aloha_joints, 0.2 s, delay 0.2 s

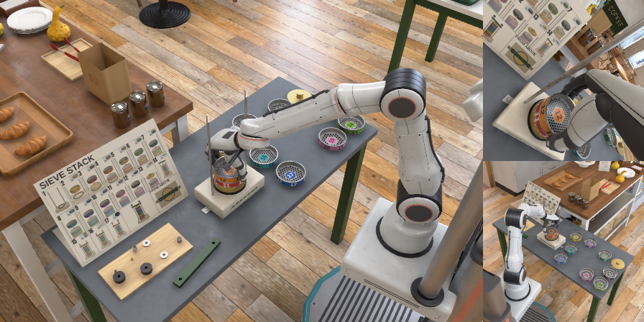R joints -17 13 112 -58 38 51, 644 89 124, -3 -17 -98, 98 -19 0, 100, tips 21 5 177, 34 127 178, 9 127 178, -15 61 80, -31 60 72. Torso joints 428. Base. Camera 7 1006 1303, 38 -59 -72, -84 -54 0
[-0.294, 0.235, 1.961, -1.018, 0.665, 0.897, 0.74, 0.021, 0.005, 0.177, 0.034, 0.127, 0.178, 0.009, 0.127, 0.178, -0.015, 0.061, 0.080, -0.031, 0.060, 0.072, 0.428, 0.000, 0.000, 0.000]

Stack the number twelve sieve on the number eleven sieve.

[-0.283, 0.214, 1.920, -0.939, 0.701, 0.774, 0.80, 0.021, -0.001, 0.177, 0.034, 0.134, 0.178, 0.009, 0.134, 0.178, -0.015, 0.060, 0.081, -0.030, 0.059, 0.074, 0.428, 0.000, 0.000, 0.000]
